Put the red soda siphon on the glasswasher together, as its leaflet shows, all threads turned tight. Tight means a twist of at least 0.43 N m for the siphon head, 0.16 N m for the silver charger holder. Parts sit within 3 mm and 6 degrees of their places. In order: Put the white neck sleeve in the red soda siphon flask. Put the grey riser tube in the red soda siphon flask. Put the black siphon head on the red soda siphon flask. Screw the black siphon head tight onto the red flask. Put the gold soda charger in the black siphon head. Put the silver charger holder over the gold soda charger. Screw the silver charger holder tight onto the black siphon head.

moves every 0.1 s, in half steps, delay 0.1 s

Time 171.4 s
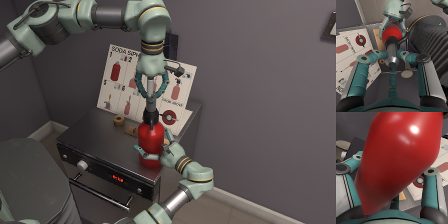C538 R496657408431500572572500569086t500432646i528532646m472532646e483665321 L495605403500600500496500400024t500521646i515488646m481492646e425555411

L496496499500508500500i474523478m532513478
L496498499500536500500m533513478
L496498499500570500500
L496498499500594500500
L496498499500600500500
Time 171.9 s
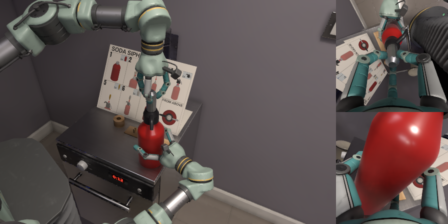C538 R496657408431500572572500569086t500432646i528532646m472532646e483665320 L495606403500600500473500404024t500520646i514487646m482493645e425555411

L496498499500574500500i476527478m532510479
L496498499500542500500i478530478m533507479
Lm535505480
hold
Li479531478m535504479
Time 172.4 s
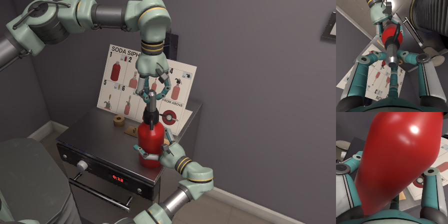C538 R496657408431500572572500569086t500432646i528532646m472532646e482665320 L495606403500600500438500421023t500520645i513486645m480496645e425555410

hold
L496496499500500500500t500487494i488517491m520503491
L496496499500496500500t500499500i499499500m500501500
L496496499500488500500t500501500i500498500m499500500
L496496499500474500500t500502500i501498500m498499500
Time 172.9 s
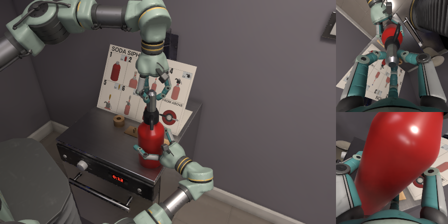C538 R495657408431500572572500569086t500432646i528532646m472532646e483665321 L495605403500600500440500420027t500522646i515485646m478495646e425555410

L496496499500450500500t500503499i502499499m498498499
L496498499500422500500
L496498499500400500500
L496498499500388500500m499500500
L496498499501384498500t500501501i504500501m500497501
